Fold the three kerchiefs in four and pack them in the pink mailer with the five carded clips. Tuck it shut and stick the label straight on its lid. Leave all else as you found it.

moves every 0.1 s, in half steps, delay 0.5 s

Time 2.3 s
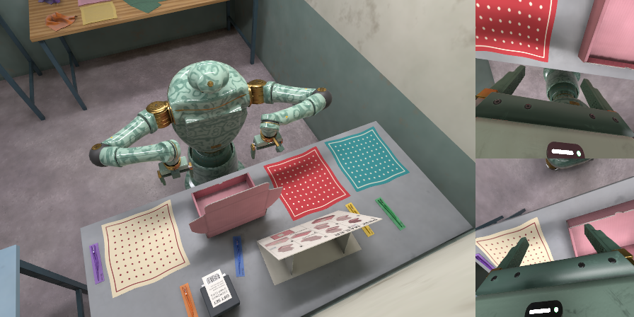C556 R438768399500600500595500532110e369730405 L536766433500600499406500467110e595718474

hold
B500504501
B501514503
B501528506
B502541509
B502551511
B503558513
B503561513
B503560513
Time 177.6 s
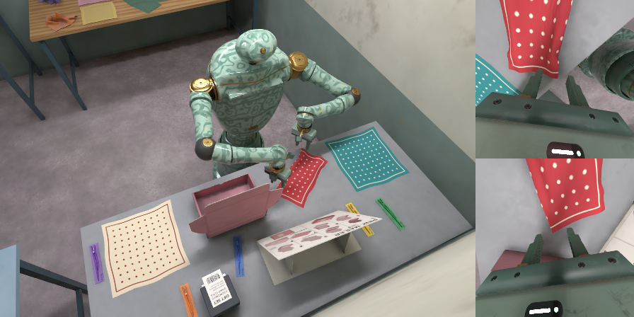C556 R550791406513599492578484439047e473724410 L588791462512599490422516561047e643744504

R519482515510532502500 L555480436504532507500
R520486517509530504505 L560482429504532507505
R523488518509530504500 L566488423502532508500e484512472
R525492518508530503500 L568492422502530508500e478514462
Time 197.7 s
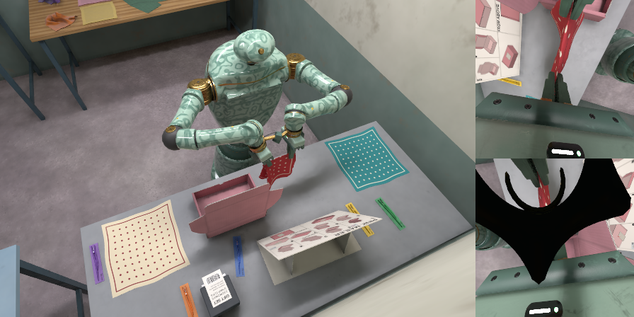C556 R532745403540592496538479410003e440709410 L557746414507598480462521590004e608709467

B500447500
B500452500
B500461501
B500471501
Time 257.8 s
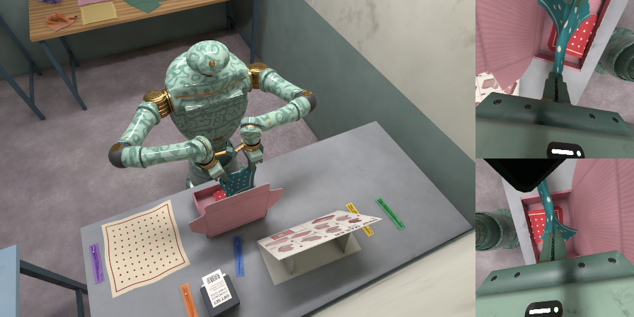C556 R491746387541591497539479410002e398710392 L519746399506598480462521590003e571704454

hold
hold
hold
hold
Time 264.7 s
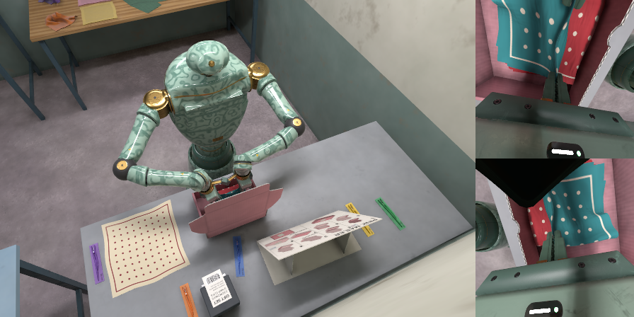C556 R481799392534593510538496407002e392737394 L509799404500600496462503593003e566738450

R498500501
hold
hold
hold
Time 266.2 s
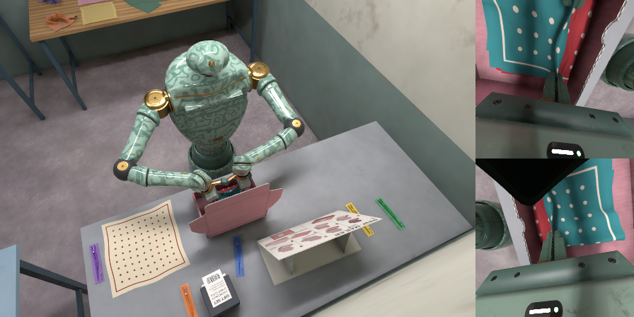C556 R480801395533593514538500407002e392738394 L508801406498600499462500593003e566740450

R495452498 L505450502
R498448496 L504448500
R502442495 L502442495
R504438491500500500503 L504440491500500500503
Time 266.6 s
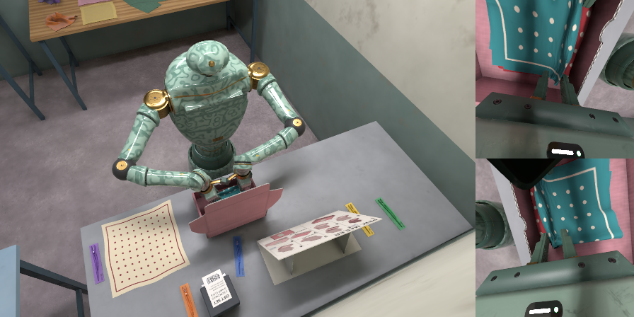C556 R480798395533593514538500407024e391736394 L509798406498600499462500593024e567737450

R503448489499500503500 L504448491e498470496
R502462490497500508510 L508462494502500499513e499480498
R494480488493500517500 L520476499
R485488485490500523511 L537486506501502497511
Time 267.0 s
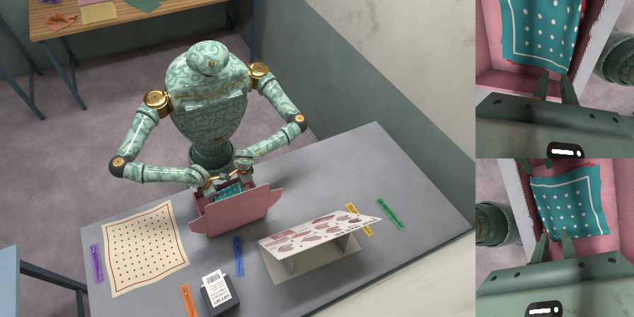C556 R479787394534593513538500407024e390730394 L510788406498600499462500593024e569729450

R477492485488500529500 L558492517
R471494483486502530511 L575494524499502498511
R465498480486502530500 L590496530
R461498482490502528500 L593498531
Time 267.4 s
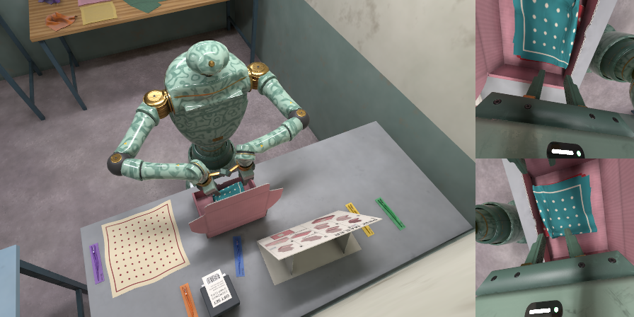C556 R480778392531594513538500407038e392726393 L511779405498600499462500593038e569725450

R474498489494500519500 L562500520502500499500
hold
L500500500
hold
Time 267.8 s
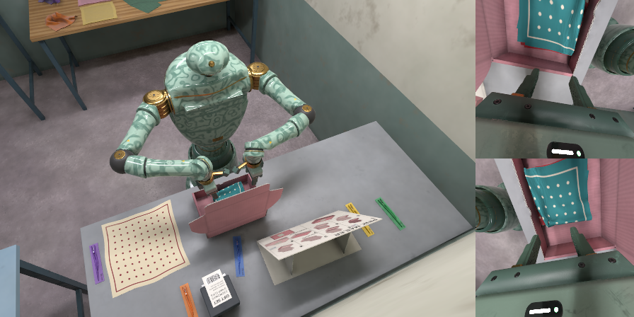C556 R474776388511599504537500407060e398717391 L524776408499600499463501593060e580723459

hold
hold
R501500502
hold
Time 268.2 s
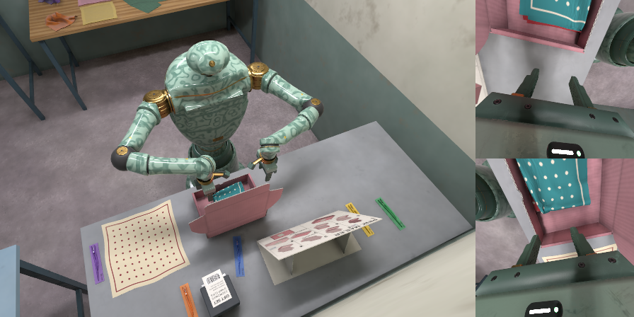C556 R470776386500600500537500407060e399714391 L535776412500600500463500593060e585723464

hold
R501500502
hold
hold
B500498500
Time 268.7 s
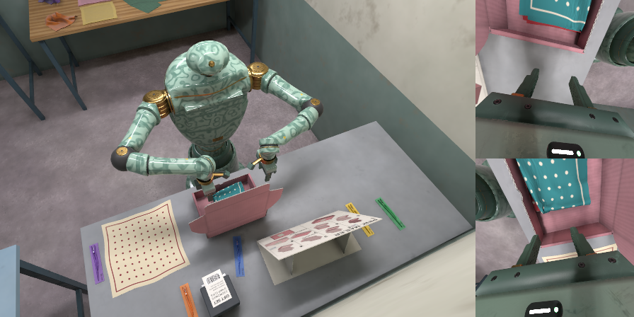C556 R470776386500600500537500407060e400714391 L535776412500600500463500593060e585723464

B500493500
B501486500
B501478500
B501470500
B501463500
B502457500
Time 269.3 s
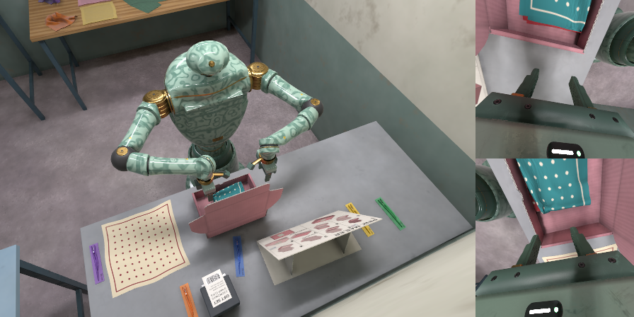C556 R470776386500600500537500407060e399714391 L534776411500600500463500593060e584723463

B502451500
B503445500
B503441500
B503438500
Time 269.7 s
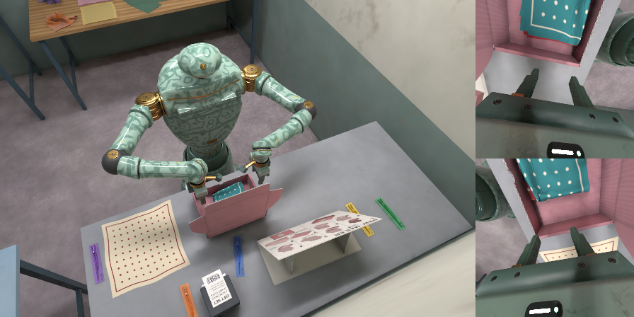C556 R461776382500600500537500407060e392714387 L525776407500600500463500593060e577723460

B502435500
B502433500
B503432500
B503432500
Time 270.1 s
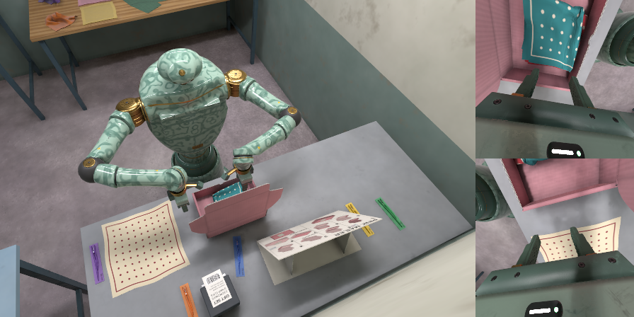C556 R442776373500600500537500407060e374714379 L506776398500600500463500593060e559723451

B503434500
B503436500
B503438499
B502441499
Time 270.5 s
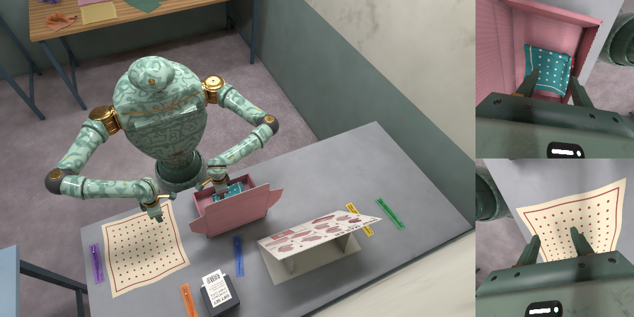C556 R414776359500600500537500407060e343714364 L478776384500600500463500593060e528723436

B502446500
B502451500
B502457500
L503500501 B502464500
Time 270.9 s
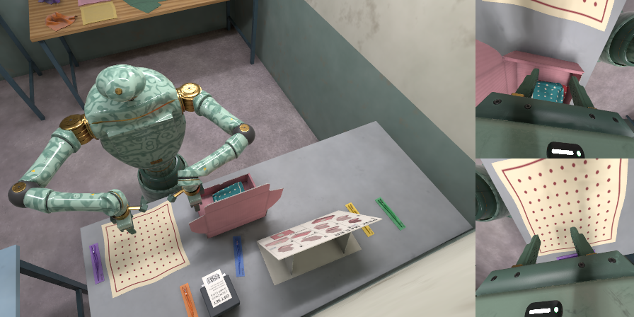C556 R389776347500600500537500407060e319714352 L454776372500600500463500593060e504723424

B501471500
B501478500
B500486500
hold
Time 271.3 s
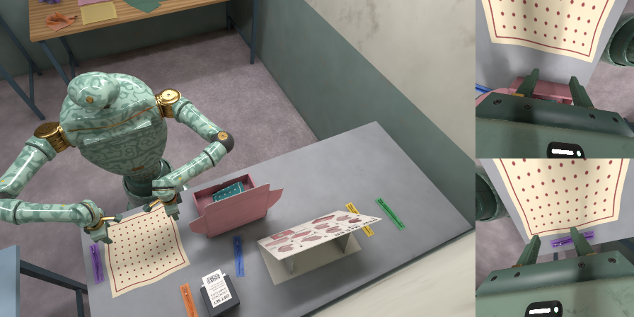C556 R372776339500600500537500407060e303714345 L436776364500600500463500593060e489723417

hold
hold
hold
hold
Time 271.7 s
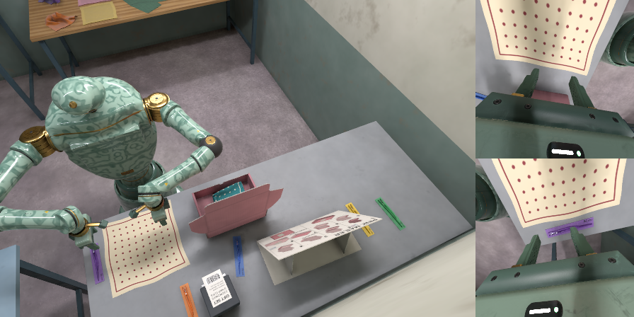C556 R362776334500600500537500407060e292714339 L426776359500600500463500593060e477723412

hold
hold
R512534485 L516534487
R524568467 L531568473
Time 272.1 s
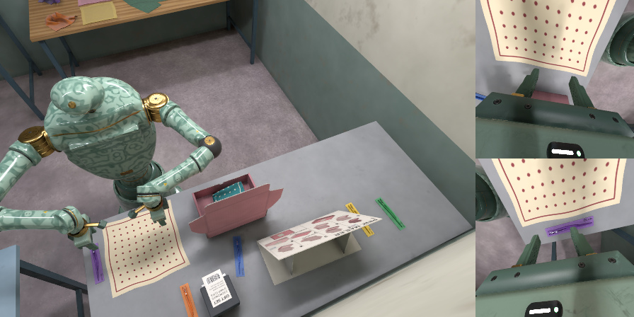C556 R362776334500600500537500407060e291714339 L426776359500600500463500593060e476723411

R526582464 L536582470
R523574470 L530572475
R511564483 L518562486
R507556492 L510554493
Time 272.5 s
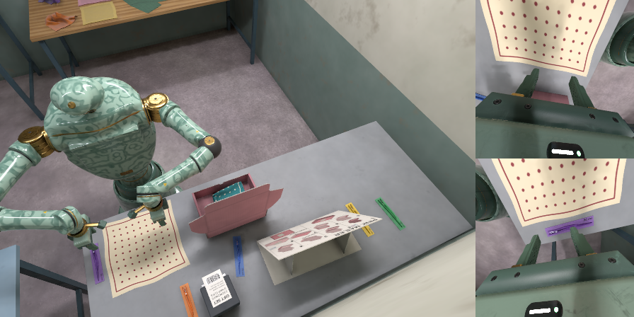C556 R362776334500600500537500407060e291714339 L426776359500600500464500593060e476723411

R504548495 L504548495
R502542499 L501542497
R500536500 L500536500
R498528501 L498528501
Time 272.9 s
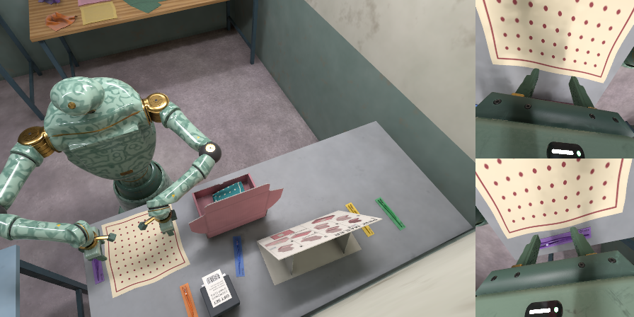C556 R366794327499600500537501407060e298724337 L433794353500600500464499593060e475736412

R500516500 L498516501
hold
hold
hold
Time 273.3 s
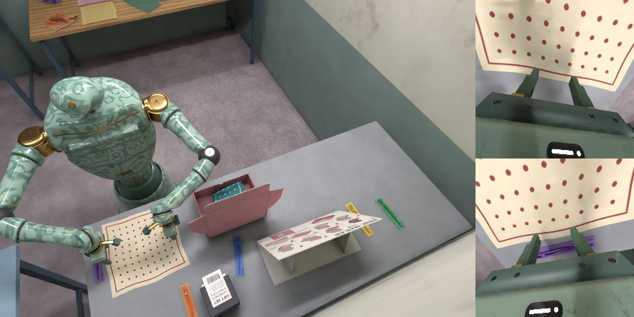C556 R367803326500600500537500407060e299729337 L434803353500600500464500593060e474741412

R498500501
L500500500
R500506500 L501506502
R500510500 L499510503
R500514500 L499512503
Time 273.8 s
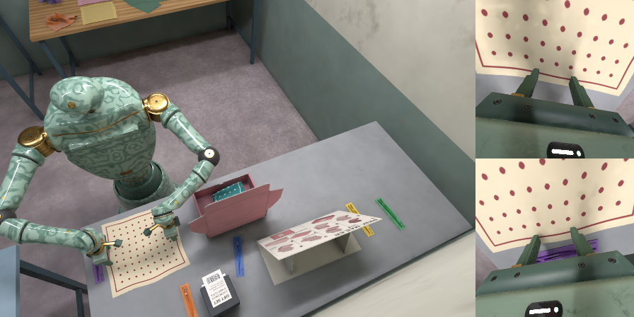C556 R367805326500600500537500407060e300730337 L433805353500600500464500593060e473742412

R500512500 L500512500
R500510500 L500510500
R500510500 L500508500
L500506500
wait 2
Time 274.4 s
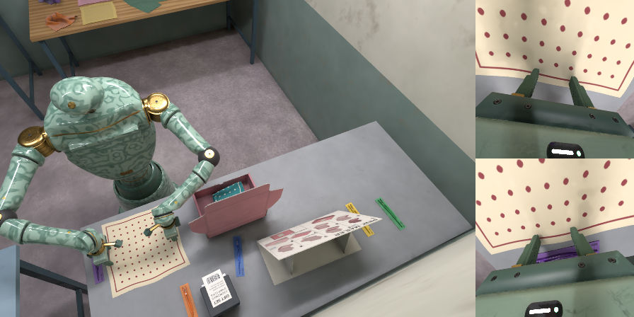C556 R367808326500600500537500407060e300732338 L433807353500600500464500593060e473744412

R500506500499500498490 L500504500500498500490
R500506500499500498490 L500504500500498500490
R500506500500500500495 L500504500500500500495
hold
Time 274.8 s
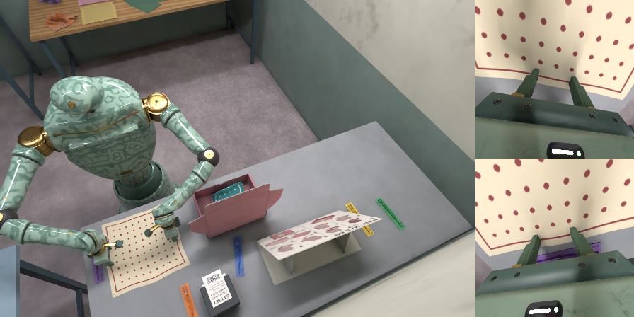C556 R367808326500600500537500407060e300732338 L433808353500600500464500593060e473744412

L501504502500500500497
hold
R500506500500500500490 L500504500501500502490
R500506500500500500490 L500504500501500502490
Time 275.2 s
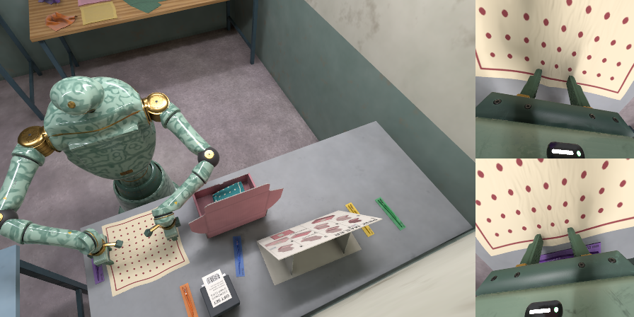C556 R367808326500600500537500407050e300732338 L433808353500600500463501593050e473744412

R499506498500500500495 L500506500500500500497
hold
hold
hold
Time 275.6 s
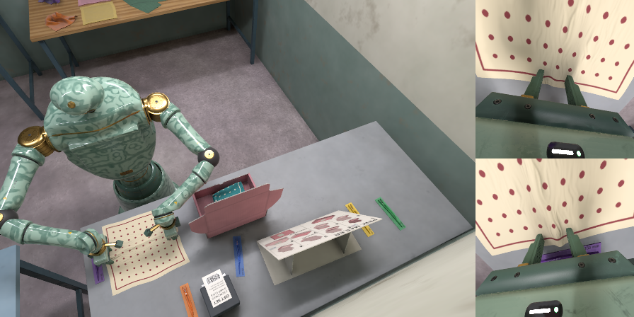C556 R367808326500600500537500407035e300732338 L433808353500600499463501593032e473744412

hold
hold
hold
hold
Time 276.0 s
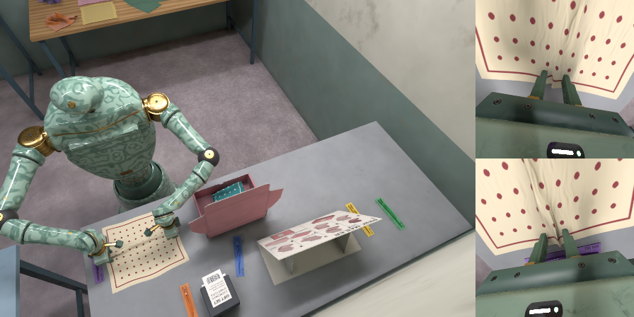C556 R367808326500600500537500407030e300732338 L433808353500600499463501593030e473744413

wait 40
R500506500500500500490 L503504501502500499490
R500506500500500500490 L503504501502500499490
R497506499500500500490 L500506500500500500492
R497506499500500500494
hold
hold
R500506500500500500493 L503504501502500499493
R500506500500500500493 L503504501502500499493
L501504502500500500495
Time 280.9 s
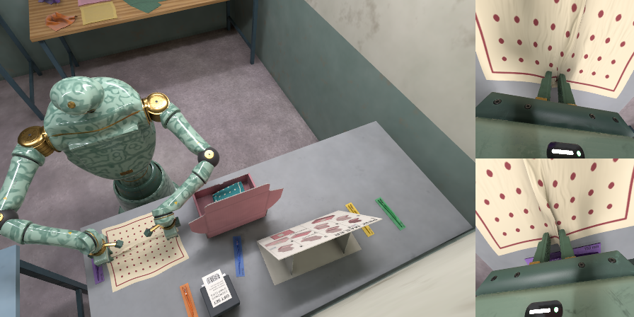C556 R367808326500600500537500407014e300732338 L433808353500600499463501593014e473744413

hold
hold
hold
hold
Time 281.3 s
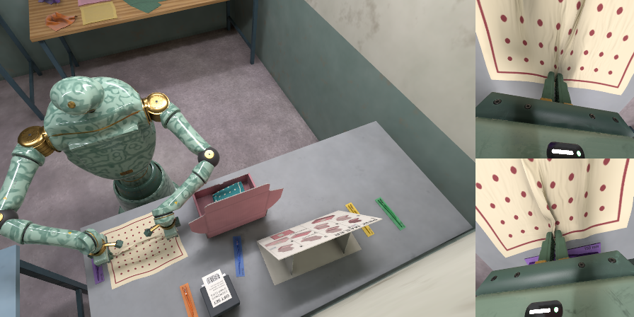C556 R367808326500600500537500407005e300732338 L433808353500600500463500593004e473744412

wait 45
R497496499 L500494500
R497486499 L500484500
R500476500500500500495 L502474499
R501470502 L501468502
R498466501 L501466502
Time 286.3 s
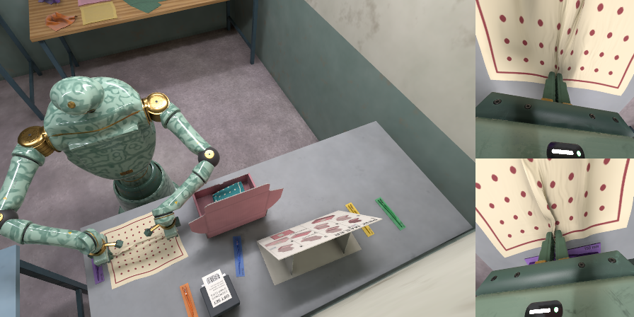C556 R367808326500600500537500407005e300732338 L433808353500600499463501593002e473744413

R497466499 L500466500
R500464500 L500464500
R503460501500498500500 L501460502502498499500
R502454499 L499458503502496499500
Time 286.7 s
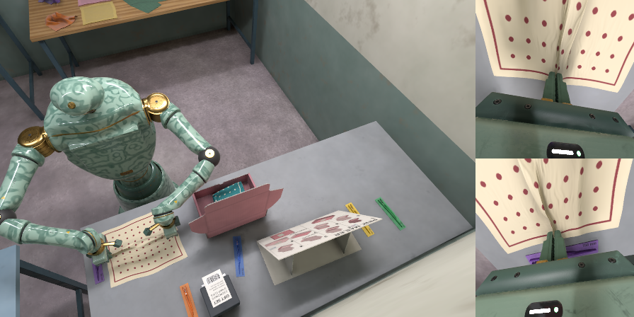C556 R367804326500600500537500407002e299730337 L433804353500600499463501593002e474742412

R501452497500496500500 L499454503500496500500
R501450497 L500450504500496500500
R504450498501496502500 L500450504
R503450496501496502500 L500450504501496502500
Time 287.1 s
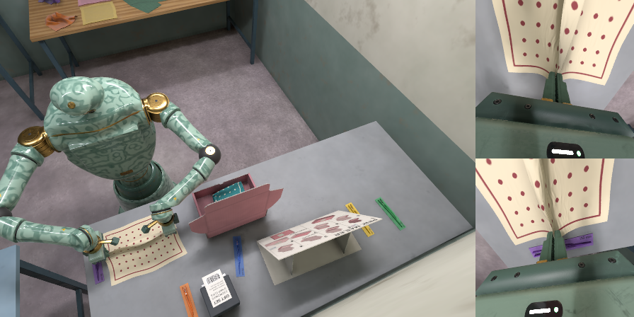C556 R367797326500600500537500407002e298725337 L433796353500600500463500593002e475737412

R503452494498496501500 L500452504
R504456495498496501500 L500456504500496500500
R506460495500494500500 L501460506501494497500
R511462490499490498500 L504464507499490498500
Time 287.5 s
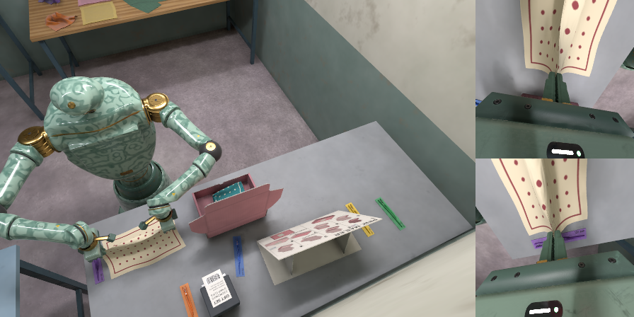C556 R367788326501600500539500408002e298721337 L433787354500600499460501592002e476732412

R517464485496486497500 L505466509496486497500
R526466480494484497500 L506466512496484497500
R530468475494484497500 L507468514496484497500
R535472473494482497500 L509472513496482497500
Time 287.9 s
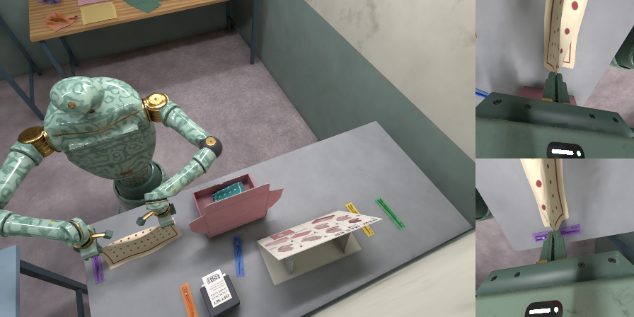C556 R368777324500600500543500410002e299714338 L433777355500600499457501590002e477724412

R539478471495482498500 L511478512495482496500
R539484471495484498500 L512486510495484496500
R537492472495484496500 L512492505496484497500
R537498472495484496500 L511498503496484497500
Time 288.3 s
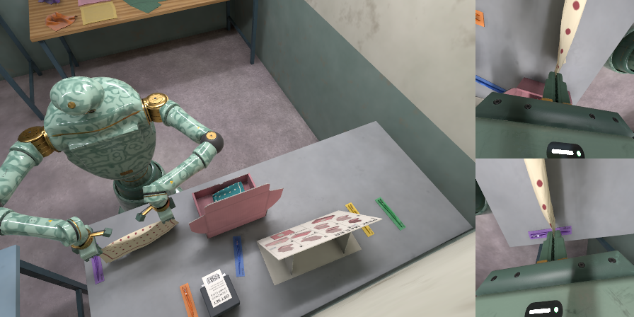C556 R373770320502600497552496415002e303710338 L435770357502600497448504585002e479718415

R541500470495486496500 L512498501496486497500
R543500471496486497500 L513498500496486497500
R545500470496486497500 L513500500496486497500
R545500470496486497500 L513502500498486496500
